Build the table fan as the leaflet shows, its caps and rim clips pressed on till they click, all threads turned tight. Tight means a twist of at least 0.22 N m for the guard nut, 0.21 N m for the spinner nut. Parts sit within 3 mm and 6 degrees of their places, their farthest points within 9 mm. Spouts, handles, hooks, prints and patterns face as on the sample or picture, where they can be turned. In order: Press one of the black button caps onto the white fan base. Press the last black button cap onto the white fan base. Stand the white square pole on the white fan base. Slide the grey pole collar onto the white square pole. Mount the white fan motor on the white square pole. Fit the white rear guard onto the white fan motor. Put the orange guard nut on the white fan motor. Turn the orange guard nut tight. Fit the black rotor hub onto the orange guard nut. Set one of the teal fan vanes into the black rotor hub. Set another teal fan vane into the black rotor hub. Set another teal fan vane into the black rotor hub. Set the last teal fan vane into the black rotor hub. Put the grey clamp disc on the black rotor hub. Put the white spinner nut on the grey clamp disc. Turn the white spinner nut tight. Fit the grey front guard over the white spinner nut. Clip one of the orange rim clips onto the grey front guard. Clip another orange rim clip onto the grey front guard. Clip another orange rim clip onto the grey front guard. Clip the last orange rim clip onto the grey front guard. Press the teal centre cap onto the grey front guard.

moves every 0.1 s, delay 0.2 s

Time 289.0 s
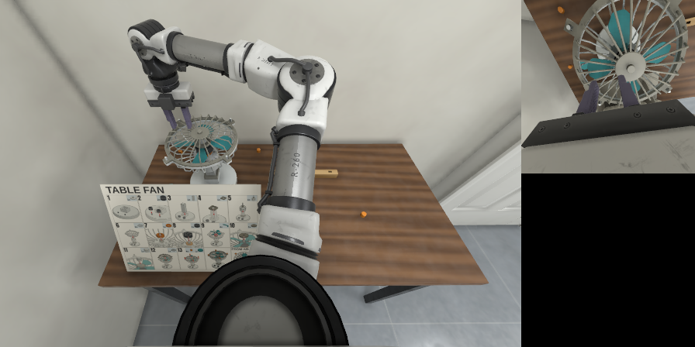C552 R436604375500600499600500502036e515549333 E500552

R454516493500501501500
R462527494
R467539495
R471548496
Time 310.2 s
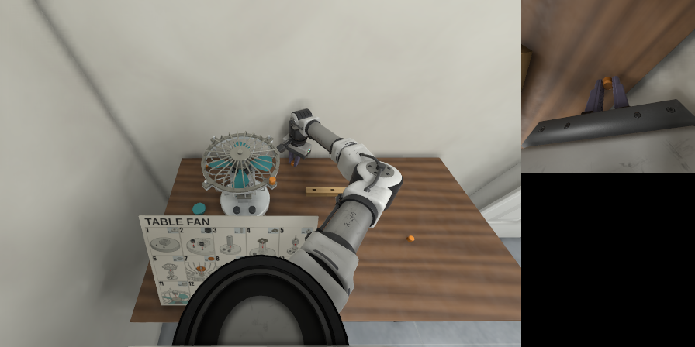C552 R539671397500600500423500564017e564590312 E500552

R496443496500501500500
R490443491
R484446485499501500500e507476493
R477450480
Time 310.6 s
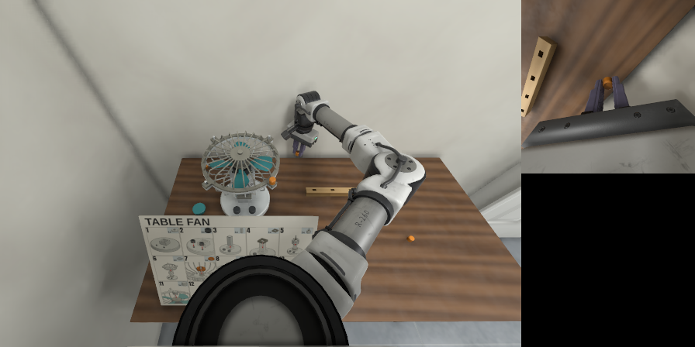C552 R538646395500600501424500565017e567578310 E500552

R474452478499501500500
R472453476
R471454475499501500500
R470456474
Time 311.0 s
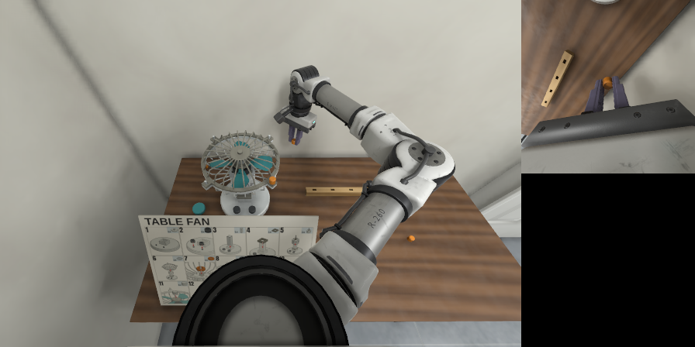C552 R528625387500600500424500565017e569568307 E500552

R468458473499501500500
R464465469
R460472466500501500500
R458481463
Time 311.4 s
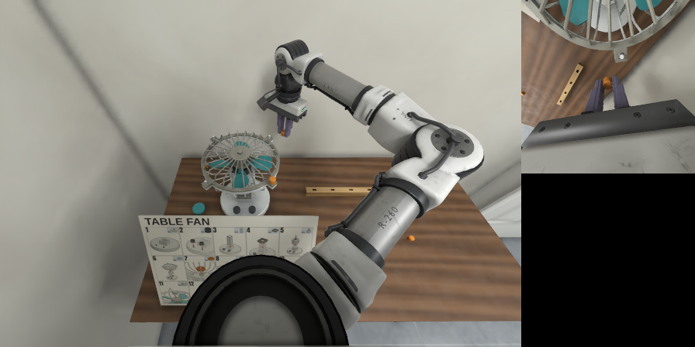C552 R517610378501600500425500566017e569558305 E500552

R456487462500501501500
R455492462499501501500
R454494462
R454496461499501500500
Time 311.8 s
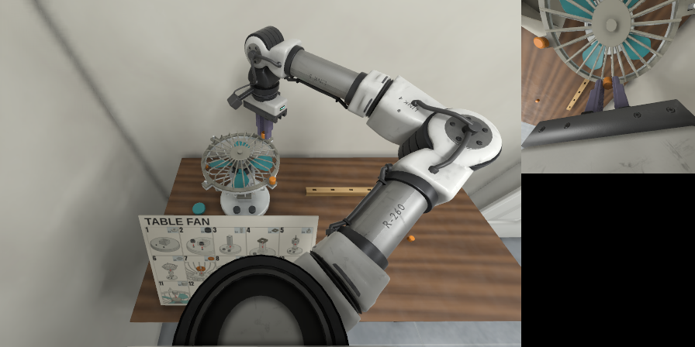C552 R500602362500600501426500567017e567553305 E500552

R454498460
R454499461500501500500
R455500462
R461502467
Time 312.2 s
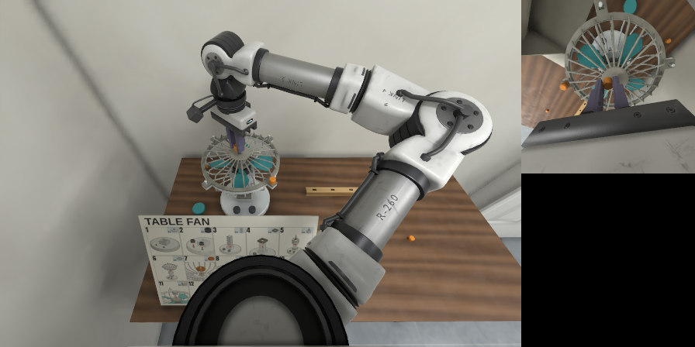C552 R481600346501600500427500568017e561548310 E500552

R470505474
R482512484
R492518493
R498514499
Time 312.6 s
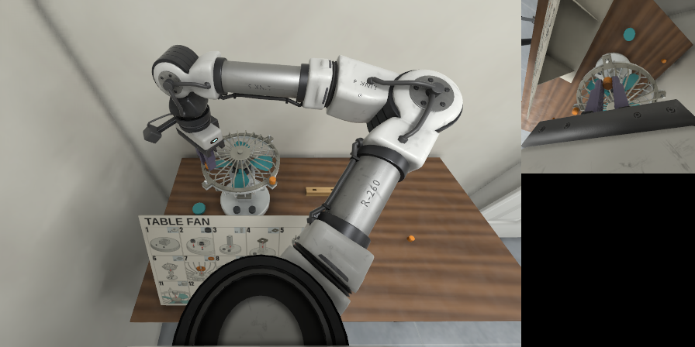C552 R466601334501600500427500568017e553546315 E500552

R500506500
hold
hold
R498505499500501500500
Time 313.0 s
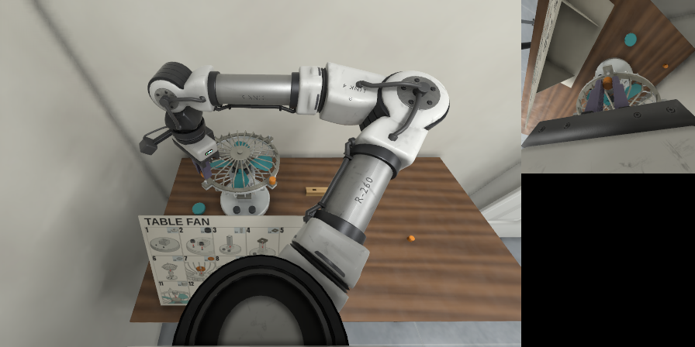C552 R465606333500600500427500568017e553547316 E500552

R496509499
R496512499501500500500
R499512500
hold
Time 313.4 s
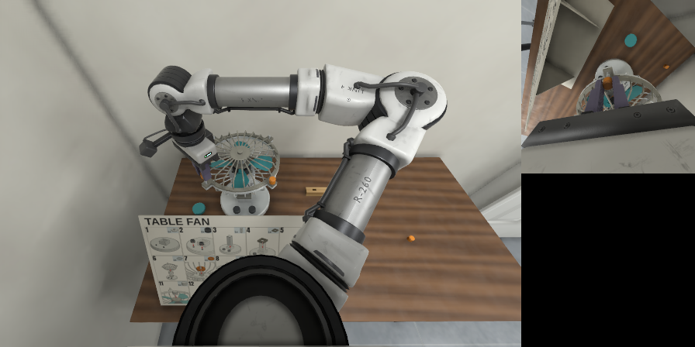C552 R464608333500600500428500569017e552548317 E500552

R500503500
R500500500
hold
hold
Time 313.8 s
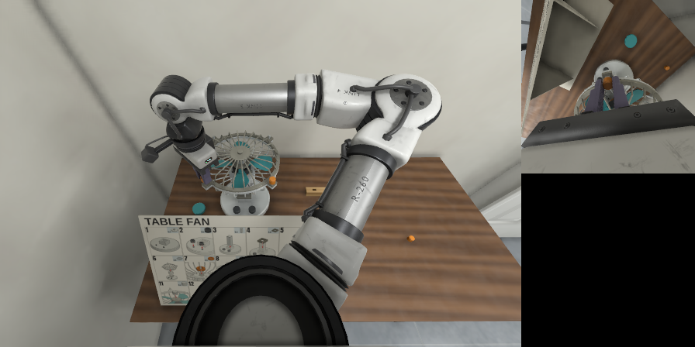C552 R464611332500600501427500569017e552549317 E500552

R501501500
hold
R501503500
R500505500
R500506500
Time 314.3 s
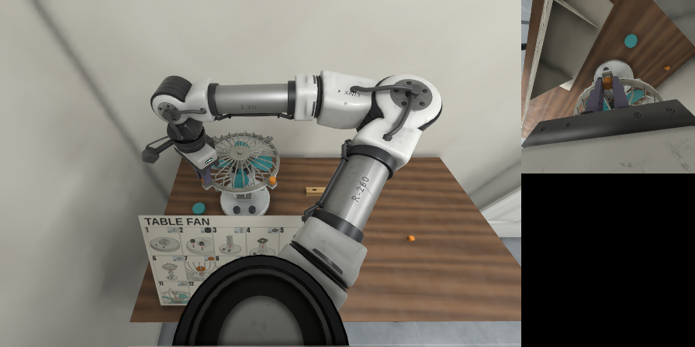C552 R464612332500600501427499569017e553549317 E500552

R501507500
R500500500500500500500
hold
R499496500
